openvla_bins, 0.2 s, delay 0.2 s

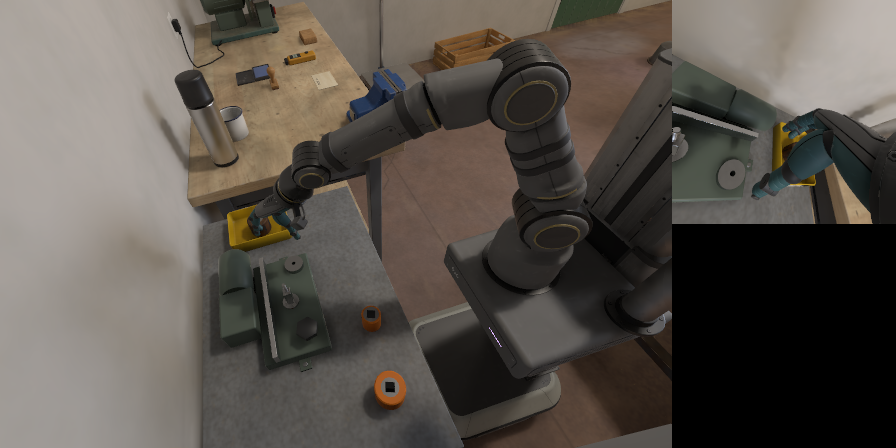R -128 19 698, 10 64 76, -97 -12 23, 78, tips 13 -6 104, 18 85 105, 3 85 105. Base. Camera 672, -11 -64 -76

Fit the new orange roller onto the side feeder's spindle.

151 150 107 128 128 127 247 128 128 128 128 128 128 128 128 128 128 128 128
